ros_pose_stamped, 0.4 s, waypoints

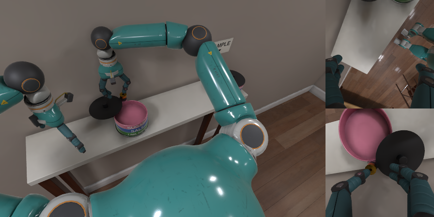R 520 5 131, -2 -5 -100, 14 99 -5, 43, tips 0 -30 145, 12 30 146, -12 29 147. L 374 227 150, -1 1 -100, -87 -50 0, 126, tips 0 88 137, 12 -87 138, -12 -87 138. Base. Camera -36 116 651, 56 -35 -75, -47 -88 6
right_pose: {position: {x: 0.5200, y: 0.0045, z: 0.1311}, orientation: {x: -0.072, y: -0.997, z: 0.025, w: 0.007}}
right_gripper: {position: 0.0431}
right_thumb: {thumb_x: 0.0000, thumb_y: -0.0305, thumb_z: 0.1455}
right_index: {index_x: 0.0115, index_y: 0.0304, index_z: 0.1465}
right_middle: {middle_x: -0.0115, middle_y: 0.0291, middle_z: 0.1468}
left_pose: {position: {x: 0.3736, y: 0.2270, z: 0.1505}, orientation: {x: -0.865, y: 0.501, z: 0.004, w: 0.001}}
left_gripper: {position: 0.1261}
left_thumb: {thumb_x: 0.0000, thumb_y: 0.0881, thumb_z: 0.1369}
left_index: {index_x: 0.0115, index_y: -0.0868, index_z: 0.1381}
left_middle: {middle_x: -0.0115, middle_y: -0.0868, middle_z: 0.1382}
base: {forward: 0.0000, left: 0.0000, turn_left: 0.000}

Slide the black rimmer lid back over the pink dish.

right_pose: {position: {x: 0.5179, y: 0.0600, z: 0.1071}, orientation: {x: 0.127, y: -0.992, z: 0.000, w: 0.002}}
right_gripper: {position: 0.0429}
right_thumb: {thumb_x: 0.0000, thumb_y: -0.0303, thumb_z: 0.1455}
right_index: {index_x: 0.0115, index_y: 0.0293, index_z: 0.1468}
right_middle: {middle_x: -0.0115, middle_y: 0.0294, middle_z: 0.1468}
left_pose: {position: {x: 0.3738, y: 0.2274, z: 0.1499}, orientation: {x: -0.865, y: 0.501, z: 0.004, w: 0.001}}
left_thumb: {thumb_x: 0.0000, thumb_y: 0.0881, thumb_z: 0.1367}
left_index: {index_x: 0.0115, index_y: -0.0869, index_z: 0.1380}
left_middle: {middle_x: -0.0115, middle_y: -0.0869, middle_z: 0.1381}
base: {forward: -0.0005, left: 0.0000, turn_left: 0.000}
